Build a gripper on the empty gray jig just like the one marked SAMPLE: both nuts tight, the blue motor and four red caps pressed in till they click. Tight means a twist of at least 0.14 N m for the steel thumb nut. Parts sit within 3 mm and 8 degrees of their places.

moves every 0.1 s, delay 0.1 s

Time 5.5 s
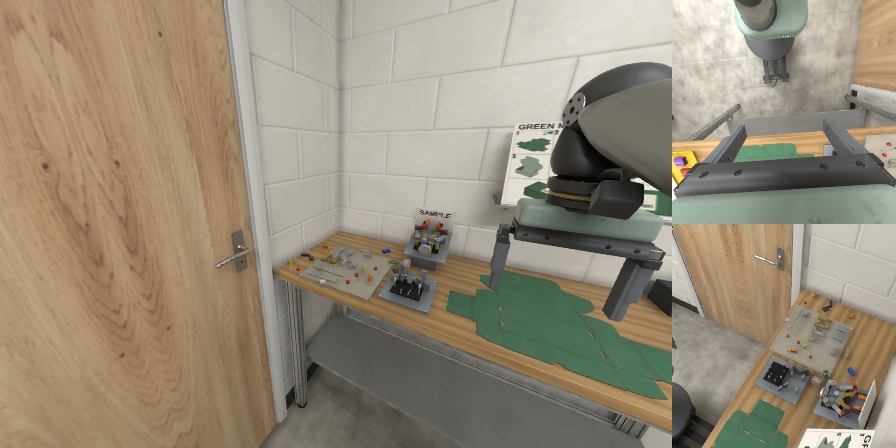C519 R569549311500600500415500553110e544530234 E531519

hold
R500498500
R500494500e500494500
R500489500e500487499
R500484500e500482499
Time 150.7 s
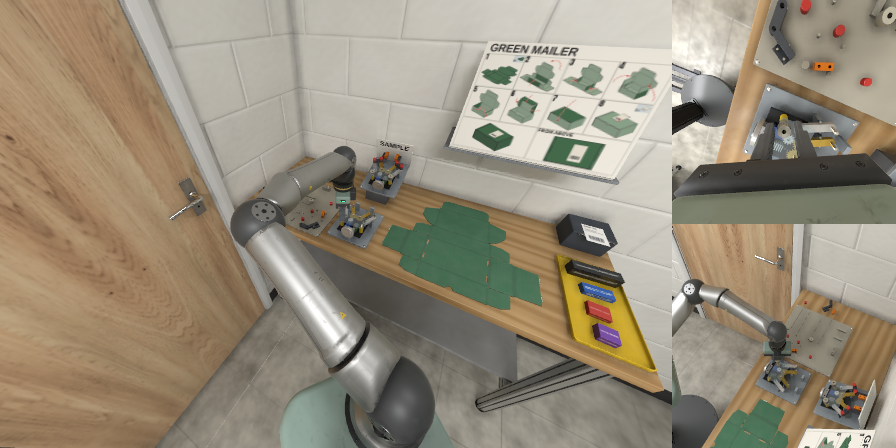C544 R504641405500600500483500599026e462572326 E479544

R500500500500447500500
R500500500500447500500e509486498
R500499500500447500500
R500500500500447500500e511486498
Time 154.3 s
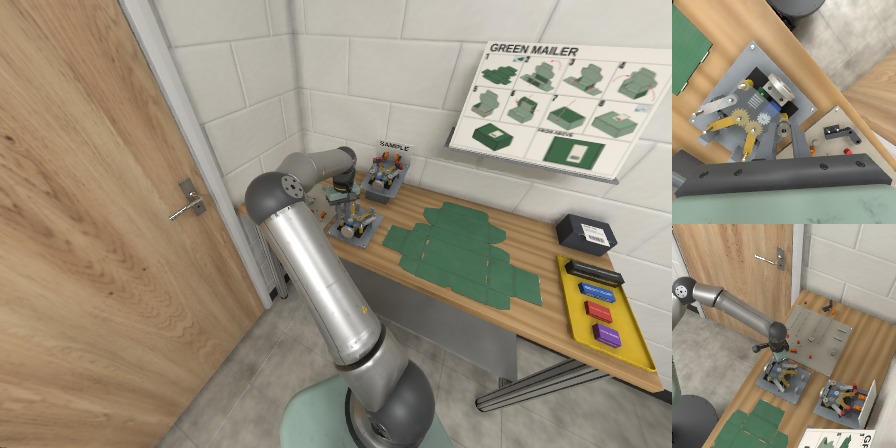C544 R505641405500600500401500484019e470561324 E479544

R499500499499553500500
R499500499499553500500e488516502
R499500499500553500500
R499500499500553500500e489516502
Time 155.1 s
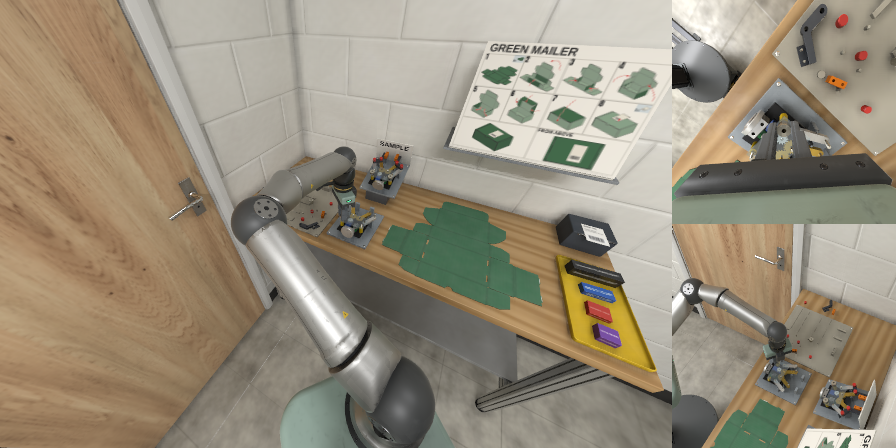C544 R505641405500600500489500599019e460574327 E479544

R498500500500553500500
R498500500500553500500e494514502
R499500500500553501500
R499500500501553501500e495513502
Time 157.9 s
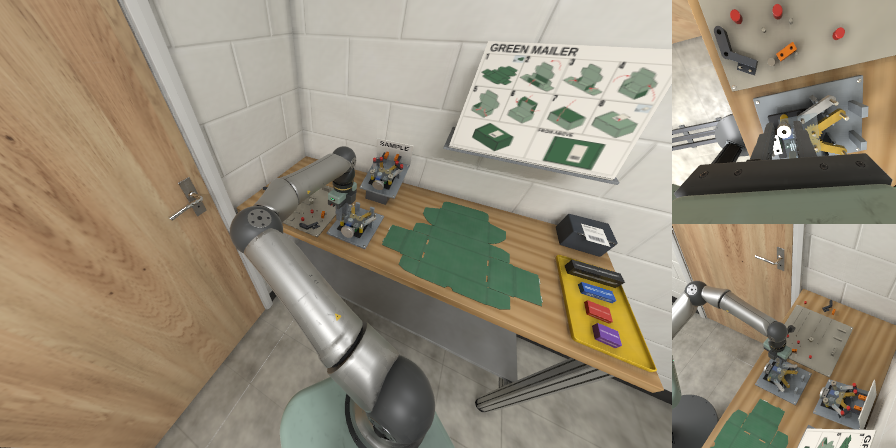C544 R505641405500600500543500590027e459577327 E479544

R500500500500447500500
R500500500500447500500e507486497
R500500500500447500500
R500500500500447500500e508486498
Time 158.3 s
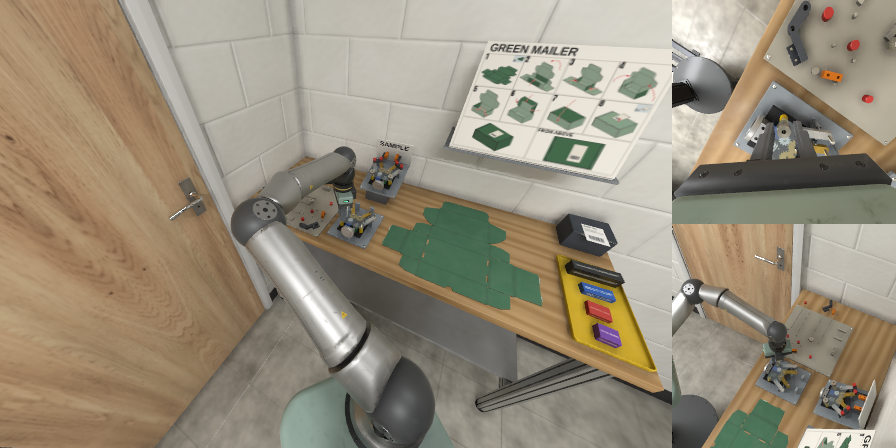C544 R505641405500600500464500593027e462571326 E479544

R500499500500447500500
R500500500500447500500e510485498
R501500500500447500500
R500500500500447500500e511486498
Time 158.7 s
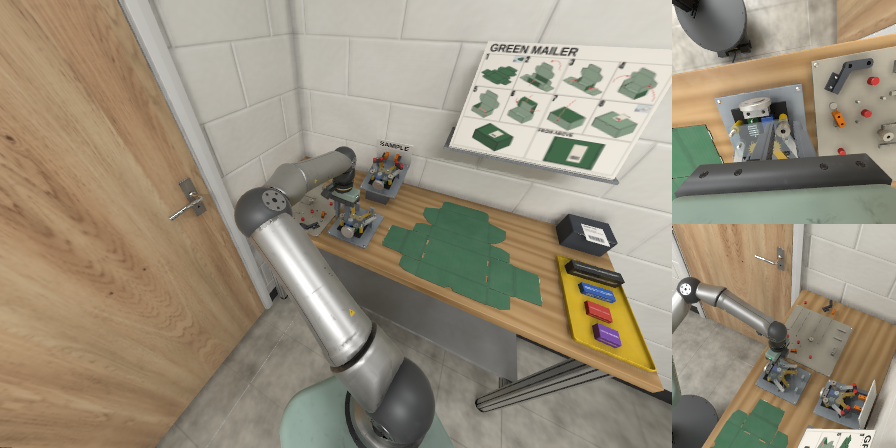C544 R505641405500600500408500538027e467564325 E479544

R500499500500447500500
R500500500500447500500e512486498
R500500500500447500500
R500500500500447500500e514486498
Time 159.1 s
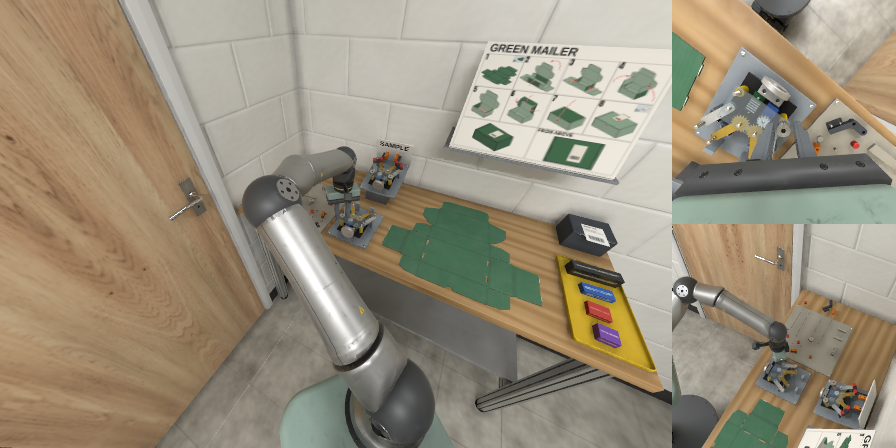C544 R504641405500600500409500459027e473558324 E479544

R500499500500447500500
R500500500500447500500e514488498
R500500500501447500500
R500500500500447500500
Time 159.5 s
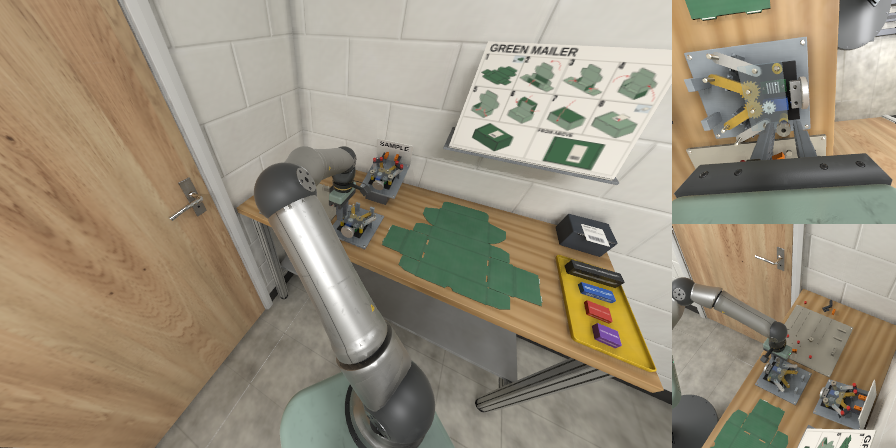C544 R504641405500600500466500406027e479552324 E479544

R500499500500447500500e515490499
R500500500500447500500
R500500499500447500500
R501500500500447500500e515491500
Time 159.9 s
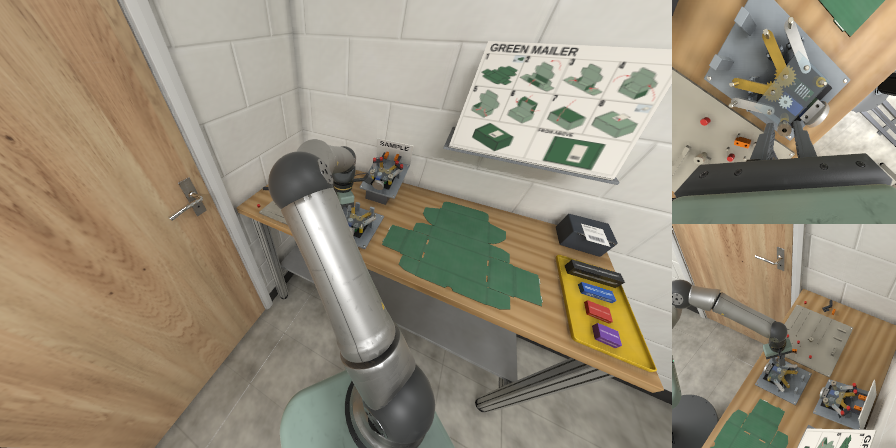C544 R504641405500600500545500411027e487547324 E479544

R500500500500451500473
R499500500500469500500
hold
hold
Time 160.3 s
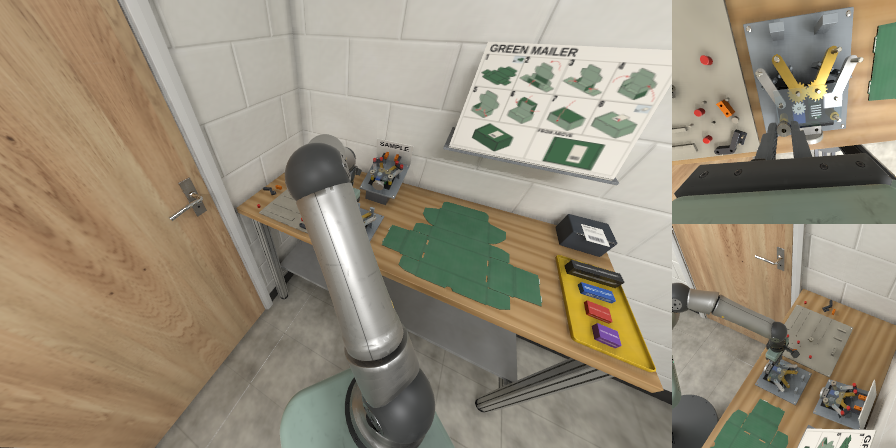C544 R504641405500600499587499450019e491546324 E479544

R500499501501504501500
R500500501501523500500e492504499
R500500501500543500500
R500500501500552500500e483509500
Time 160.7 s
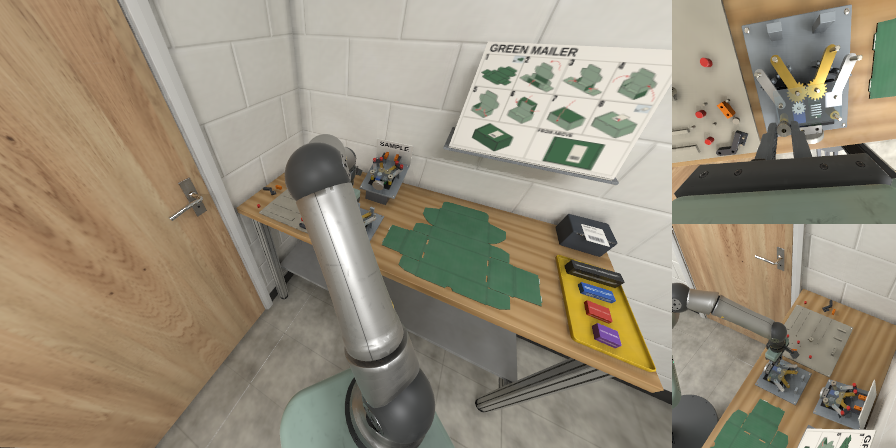C544 R505641405500600500573500432019e488547324 E479544

R500500500500554500500
R500500500500554500500e482510500
R500500500500553500500
R500500500500553499500e482512500
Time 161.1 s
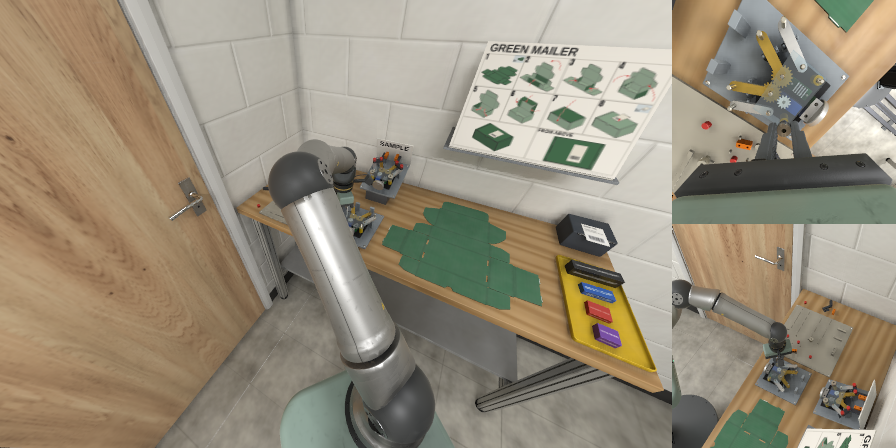C544 R504641405499600500501500400019e481551324 E479544

R500500500500553499500
R500500500500553500500e483514501
R500500499500554500500
R500500499500553500500e485514501
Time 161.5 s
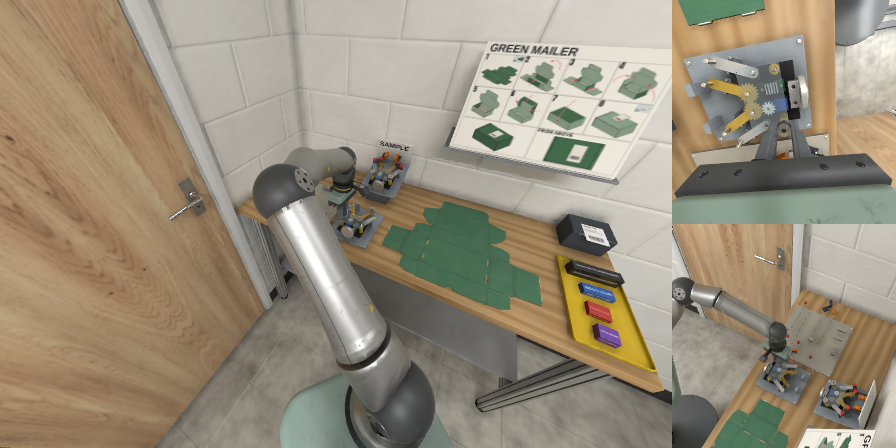C544 R505641405500600500428500430019e474557324 E479544

R500500499500553500500
R500500499499553500500e486515502
R500500499499553500500
R499500499500553500500e487516502
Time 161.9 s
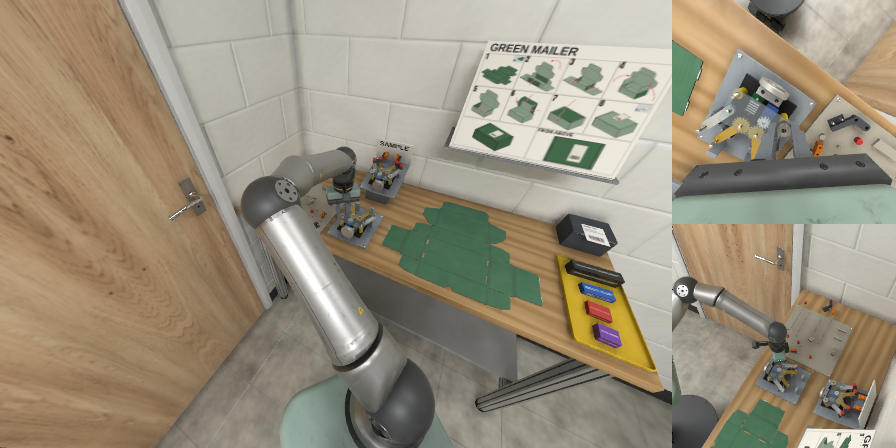C544 R505641405500600500400500504019e468563325 E479544

R499500499500553500500
R499500499500553500500e489516502
R499500499500553500500
R499500499500553500500e490516503
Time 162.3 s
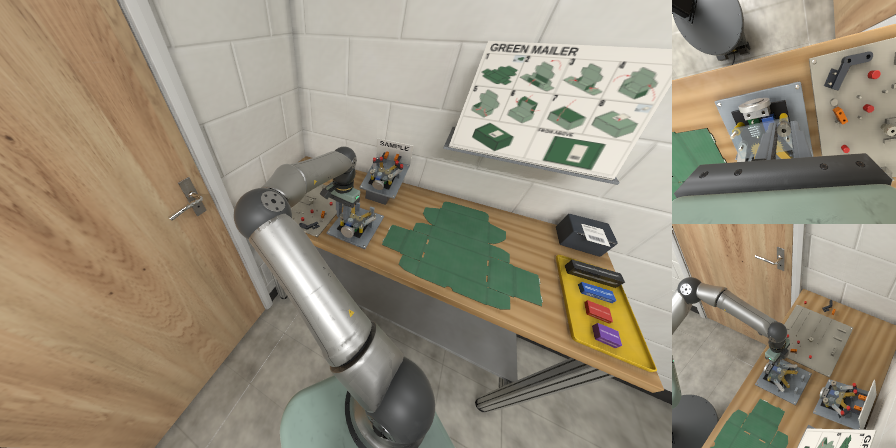C544 R505641405500600500434500575019e463570326 E479544

R499500499500553501500
R498500499500553501500e492515503
R498500500500553500500
R498500500500553500500e494515503
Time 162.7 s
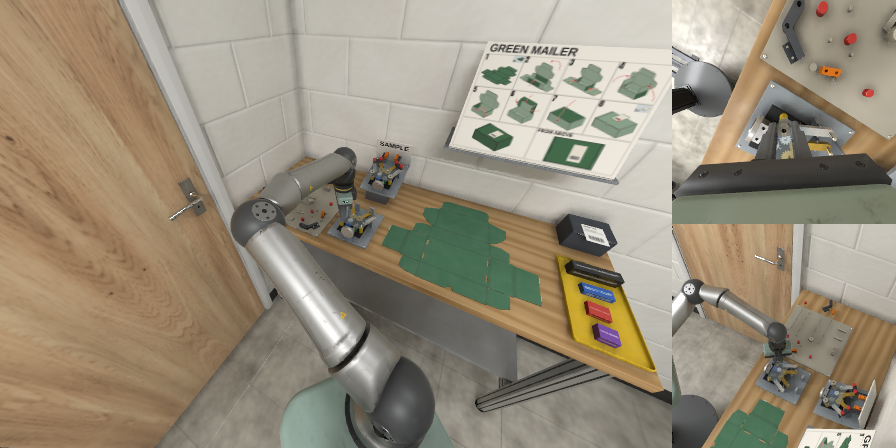C544 R505641405500600500509500600019e459577327 E479544

R498500500500553500500
R498500500500553500500e495514503
R498500500500553501500
R499500500500553500500e496513502
